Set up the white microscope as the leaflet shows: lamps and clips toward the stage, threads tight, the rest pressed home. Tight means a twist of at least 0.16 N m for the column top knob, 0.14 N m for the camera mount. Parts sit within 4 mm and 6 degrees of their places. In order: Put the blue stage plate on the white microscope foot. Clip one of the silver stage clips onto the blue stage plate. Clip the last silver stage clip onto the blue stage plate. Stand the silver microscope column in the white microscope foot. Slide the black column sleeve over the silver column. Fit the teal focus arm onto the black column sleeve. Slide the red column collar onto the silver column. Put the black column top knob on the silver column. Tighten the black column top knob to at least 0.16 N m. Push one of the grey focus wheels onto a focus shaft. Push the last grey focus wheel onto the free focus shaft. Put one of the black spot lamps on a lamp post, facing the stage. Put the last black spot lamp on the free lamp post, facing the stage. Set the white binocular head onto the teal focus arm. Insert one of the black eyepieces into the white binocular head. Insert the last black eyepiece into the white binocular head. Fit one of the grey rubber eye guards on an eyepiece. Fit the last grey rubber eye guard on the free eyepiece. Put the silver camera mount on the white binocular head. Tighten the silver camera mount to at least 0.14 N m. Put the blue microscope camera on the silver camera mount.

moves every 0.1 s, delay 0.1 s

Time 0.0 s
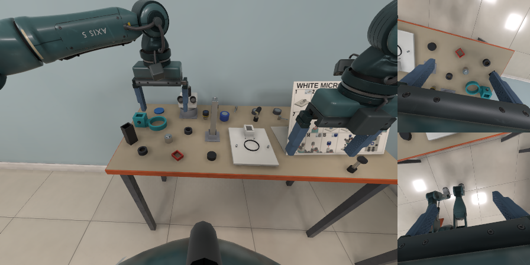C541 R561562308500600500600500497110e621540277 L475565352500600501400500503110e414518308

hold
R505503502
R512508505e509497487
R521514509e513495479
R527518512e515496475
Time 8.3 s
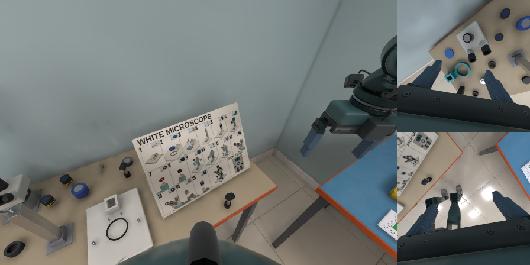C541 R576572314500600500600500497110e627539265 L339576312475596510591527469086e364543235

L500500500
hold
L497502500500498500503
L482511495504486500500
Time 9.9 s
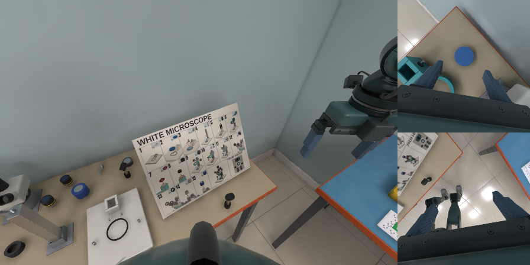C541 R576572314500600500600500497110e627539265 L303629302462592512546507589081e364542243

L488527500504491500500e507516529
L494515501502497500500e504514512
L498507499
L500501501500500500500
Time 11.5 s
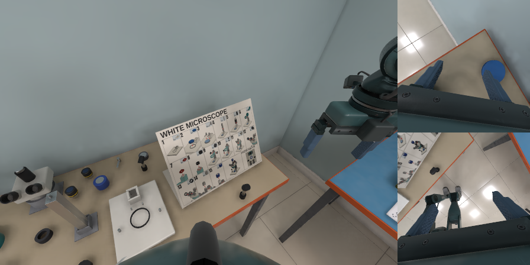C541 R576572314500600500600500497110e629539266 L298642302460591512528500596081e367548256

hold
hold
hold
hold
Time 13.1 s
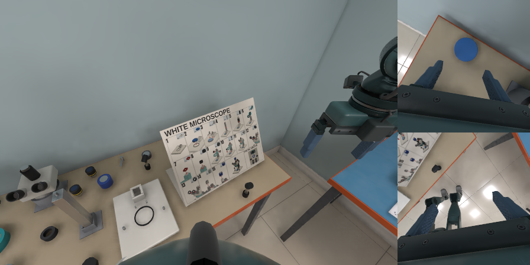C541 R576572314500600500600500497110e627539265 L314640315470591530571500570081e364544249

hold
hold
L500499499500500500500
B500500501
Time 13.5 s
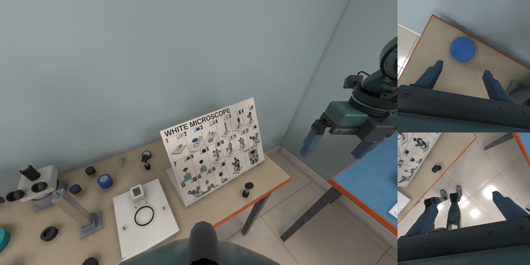C541 R576572314500600500600500497110e627539265 L314642316471591531572500569081e365545251

B500504508
B500512521
B500521536
B499527547
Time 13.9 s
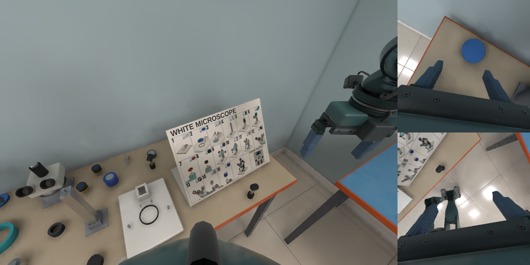C541 R575573314500600500600500497110e628539263 L313641316470591531573500569081e366545253

L498502500 B498530553
B498530554
B499528550
B499523542
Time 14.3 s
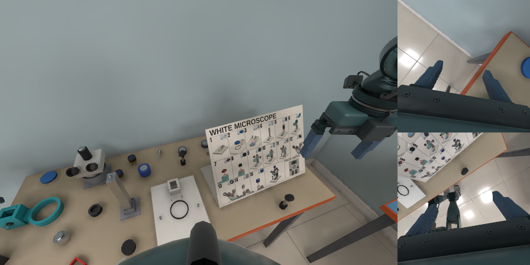C541 R576572314500600500600500497110e630539262 L314642316471591531572500569081e367545254

B500516529
B500508514
hold
hold
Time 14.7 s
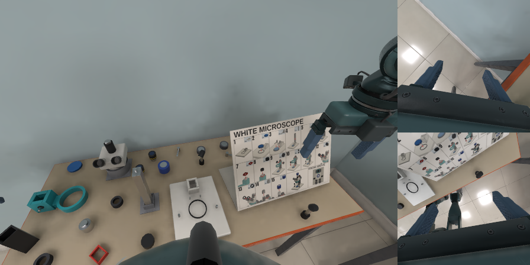C541 R576572314500600500600500497110e628539265 L314642316471591531573500569081e365545251

hold
hold
hold
hold
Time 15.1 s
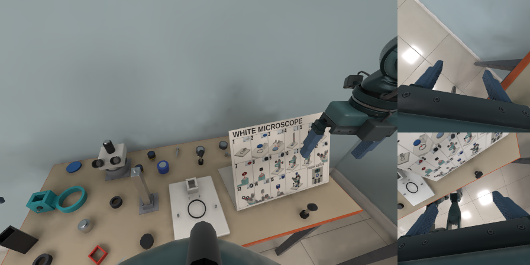C541 R576572314500600500600500497110e627539265 L314642316471591531573500569081e365545251

L503498503498506502500
L506497506497512504500
L510496510495519506500
L513495513493524508500
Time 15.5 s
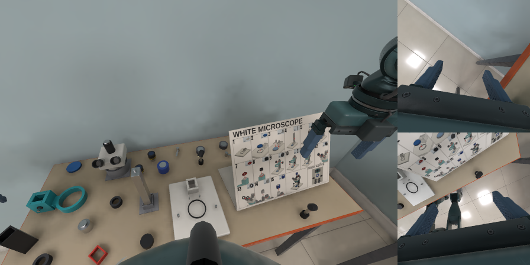C541 R576572314500600500600500497110e627539265 L315641317471590531580505560081e365545251

L515493516492528509500
L515493516491530509500
L516493516491531510500
L516493516491531510500
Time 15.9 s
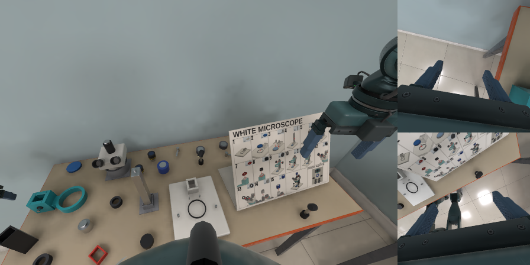C541 R576572314500600500600500497110e627539265 L322638324472590532595523520081e365544251

L516492517491531509500
L516493517491531509500
L516494516492531510500
L516494516492531510500
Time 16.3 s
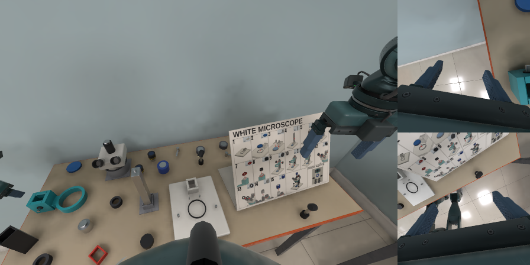C541 R576572314500600500600500497110e627539265 L329635331473590534589536473081e365544253

L517496516491531510500
L516497517491531510500
L516498517492531511500
L516499517492531511500e503498512
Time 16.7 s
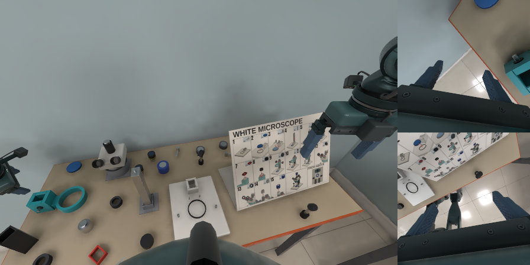C541 R576572314500600500600500497110e627539265 L335633338475590534560543432081e366544256

L517500516492531511500
L516500517492531511500
L516503516492531511500
L516503517492531510500
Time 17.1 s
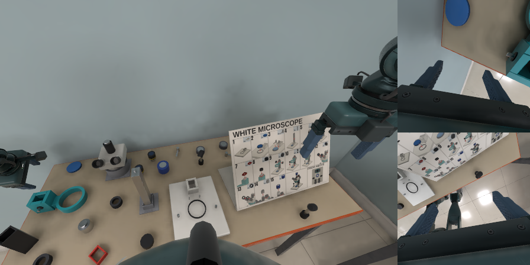C541 R576573314500600500600500497110e627539265 L343633345475590536515540410081e367544261

L516504516492531511500
L516505517493531511500
L516506517493532511500
L515505515493529510500
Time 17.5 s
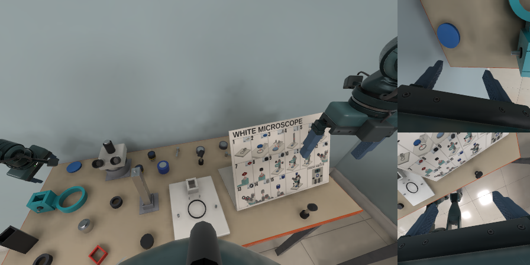C541 R576573314500600500600500497110e627539265 L350635352477590537467528410081e370546267

L510503509496518507500e504500511
Le502496506
L500499501500501500500
hold
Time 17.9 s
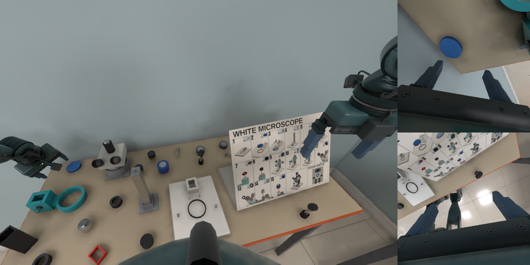C541 R576572314500600500600500497110e627539265 L353636355478590537446520419081e371546272

hold
L507503507497513505500
L514505513494525509500
L516505516493529510500
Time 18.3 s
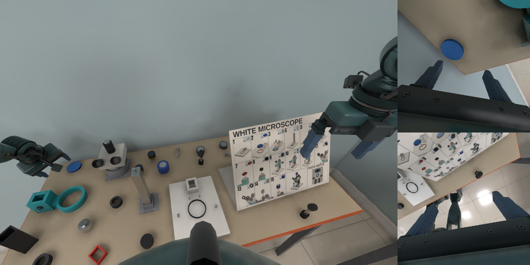C541 R576572314500600500600500497110e627539265 L355637357479590537435515426081e372546273

L514505514494527509500
L508510512495519507500
L503513511497511504500
L501510507499505502500
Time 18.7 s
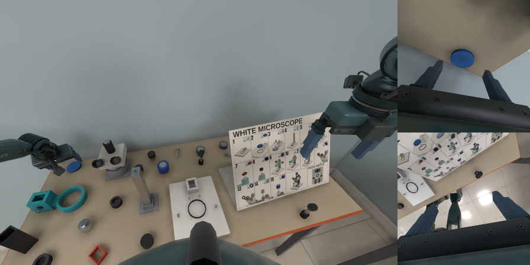C541 R576572314500600500600500497110e627539265 L360640363480591537413501451081e376548279

hold
hold
hold
L497507504500500500496
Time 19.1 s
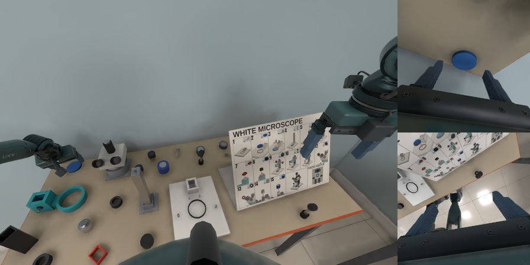C541 R576572314500600500600500497110e627539265 L360642364480591537412500453081e378550281

L495514507500500500492
L496515506
L497510505
L498506503
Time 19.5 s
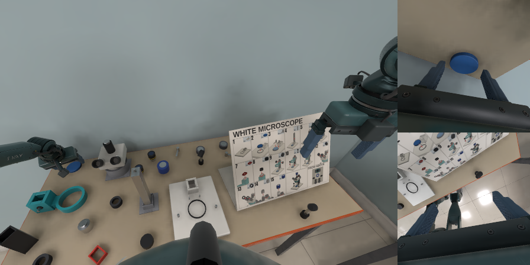C541 R576572314500600500600500497110e627539265 L358647366480591537412500453073e381554284

L499504502
hold
hold
hold
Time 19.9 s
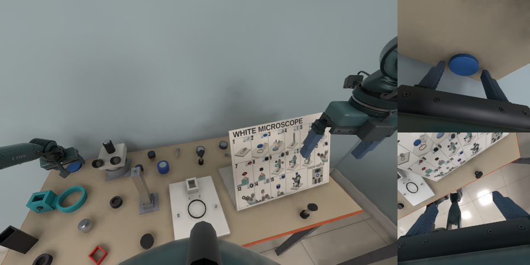C541 R576572314500600500600500497110e627539265 L358648367480591537412500453073e382556286

L500500500500500500460
L500500500500500500460
L500500500500500500460
L500500500500500500460
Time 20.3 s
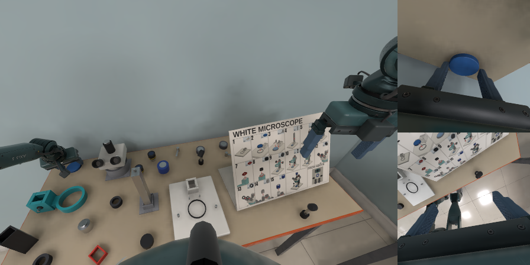C541 R576572314500600500600500497110e627539265 L358648367480591537412500453056e382556286

L500500500500500500490
L500500500500500500490
L500500500500500500490
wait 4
L500490500
L502479498
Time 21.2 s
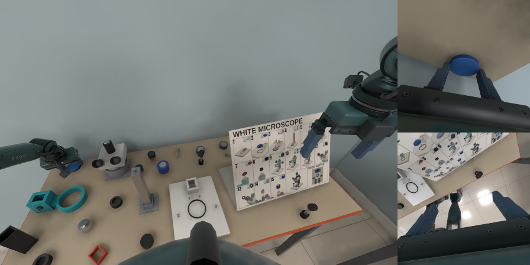C541 R576572314500600500600500497110e627539265 L358648367480591537412500453055e382556286

L511471491
L521468483
L529467476
L534467472
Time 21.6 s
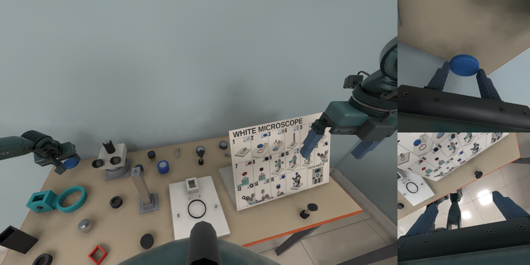C541 R576572314500600500600500497110e627539265 L364635362480591537412500453055e376547279

L536468470
L537468470
L537467470
L536467471
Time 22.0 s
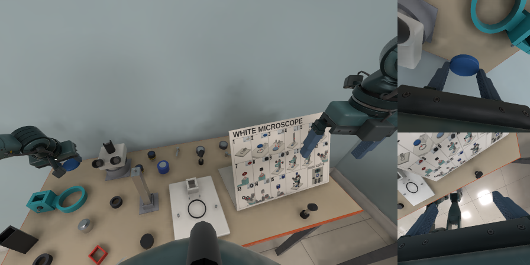C541 R576572314500600500600500497110e627539265 L379621349480590538412500453055e369540265

L534469472
L531473475
L525479480
L518485486
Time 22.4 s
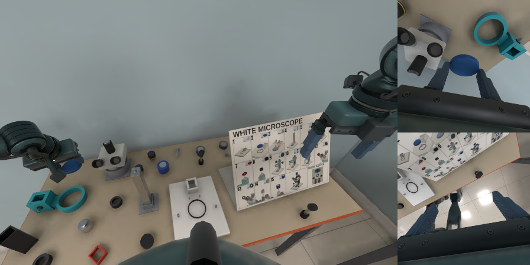C541 R576572314500600500600500497110e627539265 L393609338480590538412500453055e366539256

L509492492
hold
hold
hold
hold
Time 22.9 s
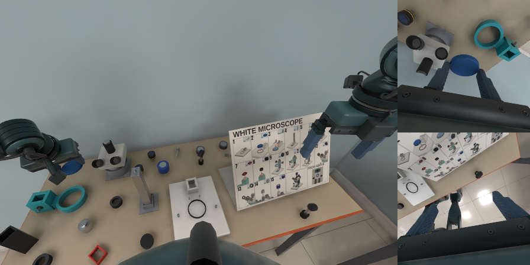C541 R576572314500600500600500497110e627539265 L396606335480591537412500453055e365539254

hold
B501496497
B501491491
B502484485
L502498500 B503479480
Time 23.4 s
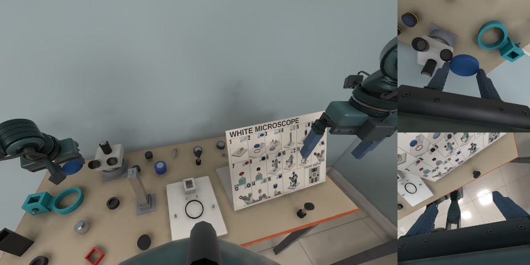C541 R576572314500600500600500497110e627539265 L396606335480591537412500453055e365539253

B504474475
B505470471
B505466469
B505464467
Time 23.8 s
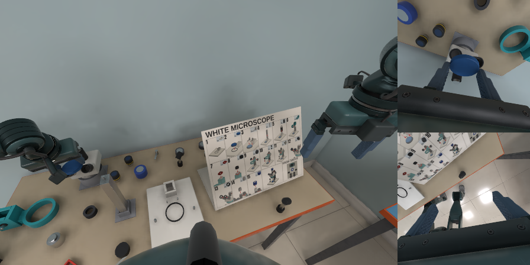C541 R576572314500600500600500497110e628539265 L396606335480591537412500453055e365539254

B505464466
B505465467
B505467469
B505471471
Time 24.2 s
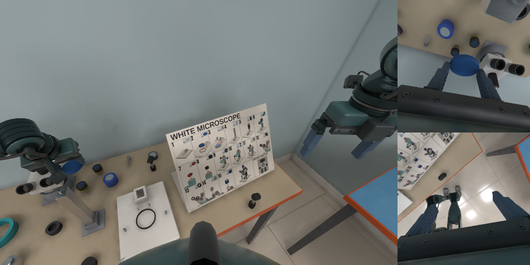C541 R576572314500600500600500497110e625539266 L396605335480591537412500453055e363539252

B504475475
B503480480
B502485486
B501491492
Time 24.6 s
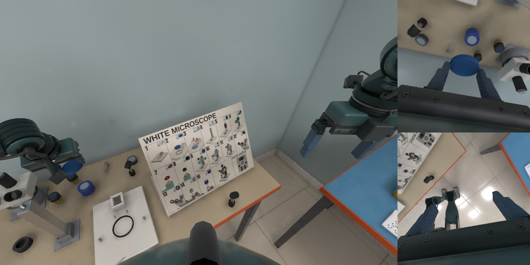C541 R576572314500600500600500497110e627539265 L396605335480591537412499453055e365539254

L499501500
hold
hold
hold
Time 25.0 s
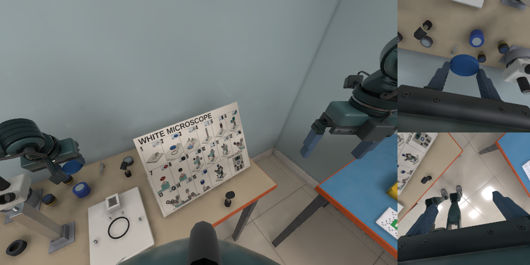C541 R576572314500600500600500497110e628539265 L396606335480591537412500453055e365539254

hold
L507505494500497500500
L515512486500494500500
L524519478500490500500
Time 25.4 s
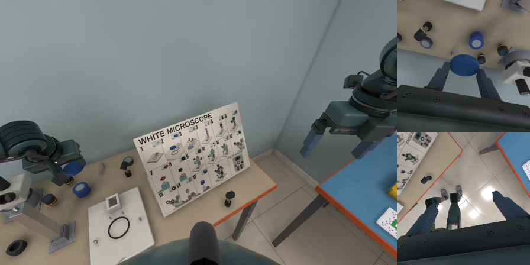C541 R576572314500600500600500497110e627539265 L397606334480591537412500452055e365539254

L531524472499487500500
L536528468499485500500
L538530466500484500500
L539530465500484500500
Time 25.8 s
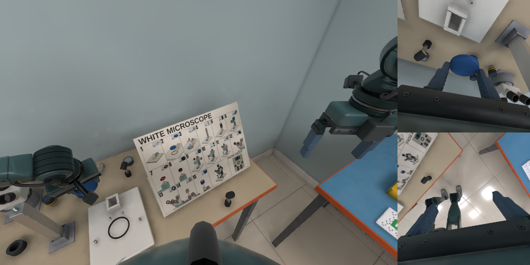C541 R576572314500600500600500497110e627539265 L411618321472591531424499435055e367541263

L539530465499484500500
L537529466499484499500e525521541
L533526470500486499500e527522536
L523523479500490500500
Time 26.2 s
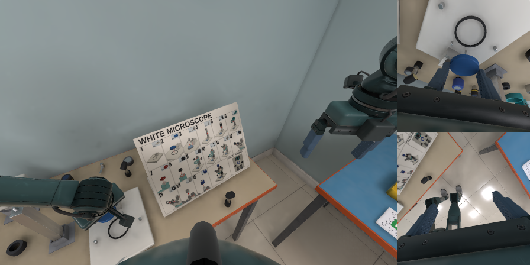C541 R576572314500600500600500497110e627539265 L427631306466591523441499419054e377549280

L513521487500494500500
L505512495
L501504499500499499500
L500500500
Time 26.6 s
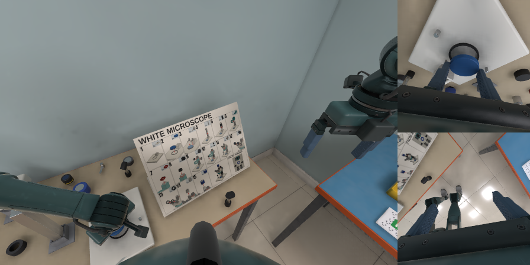C541 R576572314500600500600500497110e627539265 L432637301464591521448499415054e384556287

hold
L500500500
L500502501
L501504501501500501500
L501506501
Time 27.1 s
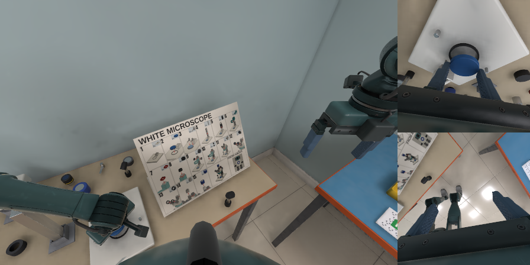C541 R576572314500600500600500497110e627539265 L432638301465591520448499415054e383556287

L501506501
L501505501501500500500
L501505501
L500506501
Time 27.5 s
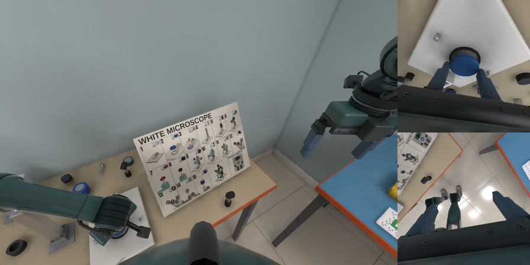C541 R576572314500600500600500497110e627539265 L433640302464591522448500415054e385558288

L500506500
L500505500501500500500
L500505500
L500506500
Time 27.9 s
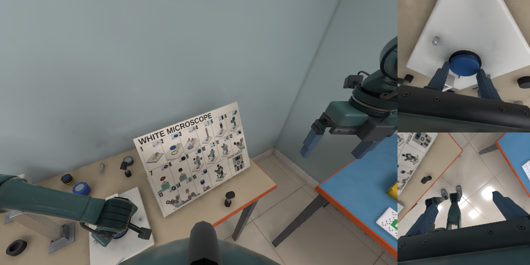C541 R576572314500600500600500497110e627539265 L433642302464591522448500415054e386559288

hold
L500500500
hold
hold
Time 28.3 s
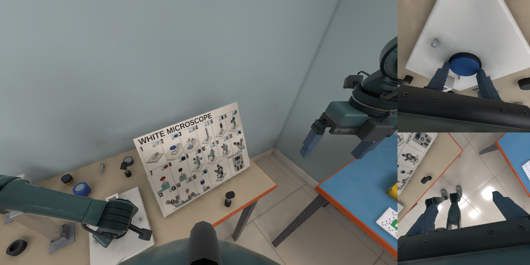C541 R576572314500600500600500497110e627539265 L433644302464590523448500415054e386560289

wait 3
L500502500
L500503500
hold
hold
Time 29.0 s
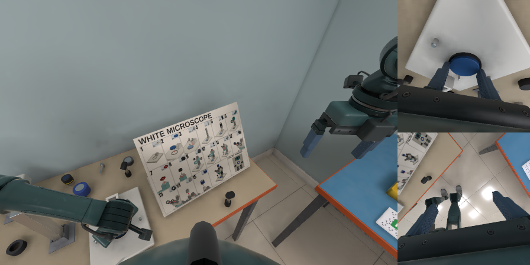C541 R576572314500600500600500497110e627539265 L433644302464590523448501415054e386560289

L499502500
L499501500500500500517
hold
L500501500
hold
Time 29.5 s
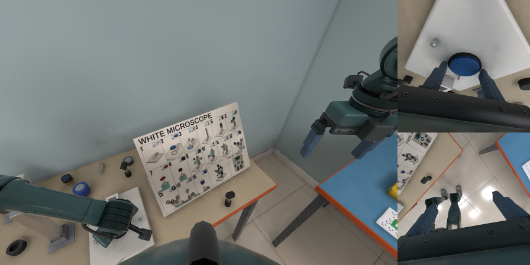C541 R576572314500600500600500497110e627539265 L433644302463590522448500415064e386560288

L501498500
L503489499
L503481501500501499488
L493479515498505499500
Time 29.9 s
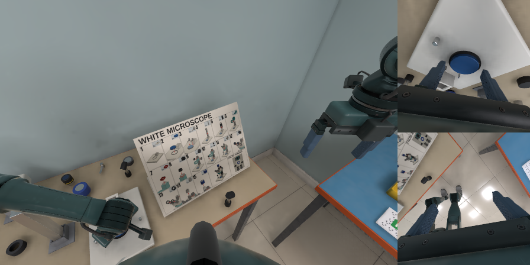C541 R576572314500600500600500497110e627539265 L433641302464590523448500415071e386559289

L480481530497509498481
L470483541496511497500
L467485545496512497493
L466488548496513497500
